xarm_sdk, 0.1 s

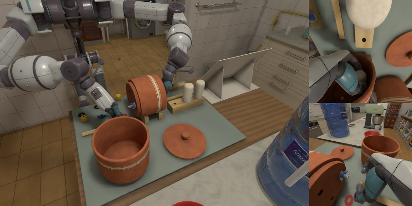R 781 60 121, -14 46 -88, 99 5 -13, 25, tips 24 27 133, 25 89 135, 9 54 93. L 776 249 121, 49 -86 -17, 30 -1 95, 42, tips 21 -28 153, 29 -89 154, 6 -90 155. Base. Camera 1372 -52 656, -68 35 -64, 44 90 2
right.set_servo_cartesian([781.4, 60.2, 120.9, -171.5, -27.3, 88.9])
right.set_gripper_position(176)
right.move_thumb(24.1, 26.9, 133.1)
right.move_index(25.1, 89.3, 135.2)
right.move_middle(8.8, 54.4, 92.6)
left.set_servo_cartesian([776.1, 248.7, 120.7, 99.9, 14.7, 32.1])
left.set_gripper_position(297)
left.move_thumb(21.4, -27.7, 153.1)
left.move_index(29.4, -89.2, 154.4)
left.move_middle(5.8, -90.1, 154.6)
base.move(0.0, 0.0, 0.0)

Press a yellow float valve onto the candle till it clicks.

right.set_servo_cartesian([784.0, 57.6, 113.8, -175.6, -19.2, 94.5])
right.move_thumb(24.2, 26.7, 133.0)
right.move_index(25.1, 88.7, 135.6)
right.move_middle(8.9, 54.8, 92.6)
left.set_servo_cartesian([776.1, 248.9, 121.7, 100.0, 14.6, 32.2])
left.set_gripper_position(191)
left.move_thumb(22.5, -53.6, 146.2)
left.move_index(28.9, -69.2, 149.4)
left.move_middle(6.6, -78.1, 150.8)
base.move(-0.2, 0.0, 0.0)
